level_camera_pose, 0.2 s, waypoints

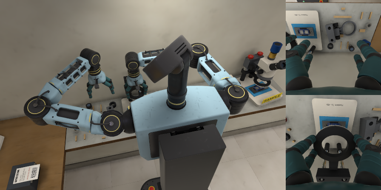R -98 819 786, -1 100 3, -97 0 -23, 77, tips 19 -43 131, 19 50 134, -19 51 134, -19 -46 134. L -274 754 741, 0 100 0, -98 0 -18, 99, tips 19 58 131, 19 -58 131, -19 -58 131, -19 58 131. Base. Camera 1875, -6 73 68, 100 8 0
R475705446499600503403500477077t500500500i500500500m500500500r500500500 L432688435500600500402500482099t500500500i500500500m500500500r500500500 B500500500

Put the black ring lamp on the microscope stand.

R475710447499600503403500477063t499535494i503449491m503446490r503547490 L432689435500600500402500482100
